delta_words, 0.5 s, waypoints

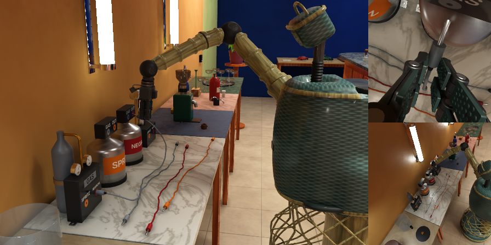R -194 463 1738, -10 99 2, 21 0 98, 16. Base. Camera 722, 0 28 96, 100 0 0

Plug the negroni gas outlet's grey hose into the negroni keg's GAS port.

R left 5 up 2 near 1 tipaway 3 cw 1 tipright 10 close 16 B500500500
